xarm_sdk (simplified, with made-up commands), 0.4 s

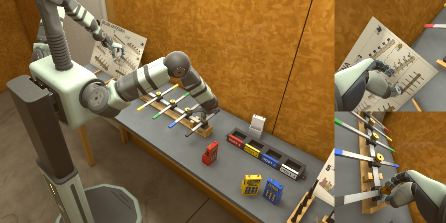R 494 -360 91, 1 0 -100, 77 64 0, 19, tips 13 25 104, 20 57 105, 5 56 104, -8 34 54. L 514 278 166, -1 0 -100, -100 -1 1, 37, tips 13 -14 104, 20 -64 106, 5 -64 105, -9 -34 56. Base. Camera -380 -960 1031, 55 53 -65, 68 -73 -2
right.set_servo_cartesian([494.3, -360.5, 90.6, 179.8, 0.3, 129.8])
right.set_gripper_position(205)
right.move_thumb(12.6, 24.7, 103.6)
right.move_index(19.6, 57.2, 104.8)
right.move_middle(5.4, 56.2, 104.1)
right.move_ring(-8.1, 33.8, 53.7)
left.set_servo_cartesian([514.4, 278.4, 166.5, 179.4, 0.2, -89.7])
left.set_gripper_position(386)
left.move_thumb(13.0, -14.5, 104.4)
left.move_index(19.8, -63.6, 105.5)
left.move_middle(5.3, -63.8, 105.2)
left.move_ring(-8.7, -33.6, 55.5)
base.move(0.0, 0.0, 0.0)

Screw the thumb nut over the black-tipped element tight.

right.set_servo_cartesian([497.1, -360.2, 90.4, 179.8, 0.1, 129.6])
right.set_gripper_position(3)
right.move_thumb(16.5, 54.9, 89.5)
right.move_index(17.7, 39.0, 98.8)
right.move_middle(4.3, 40.7, 98.1)
right.move_ring(-8.1, 33.7, 50.1)
left.set_servo_cartesian([514.6, 278.1, 166.4, 179.4, 0.1, -89.7])
left.set_gripper_position(383)
left.move_thumb(13.0, -14.9, 104.8)
left.move_index(19.8, -64.3, 105.5)
left.move_middle(5.3, -64.1, 105.6)
left.move_ring(-8.7, -33.6, 55.6)
base.move(0.0, 0.1, 0.0)
